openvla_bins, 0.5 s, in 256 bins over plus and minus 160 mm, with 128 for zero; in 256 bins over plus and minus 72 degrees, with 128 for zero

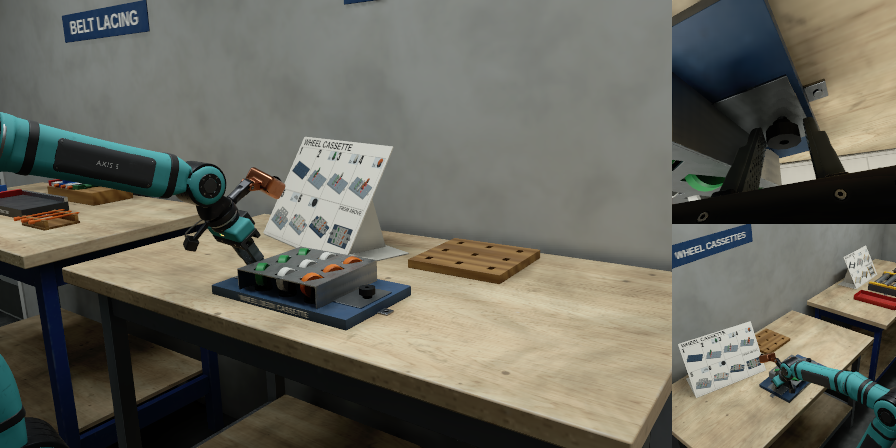R -171 84 1322, 43 73 53, -66 -14 73, 39. Camera 420, -4 -97 -23

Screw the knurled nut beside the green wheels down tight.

129 129 129 114 125 143 89
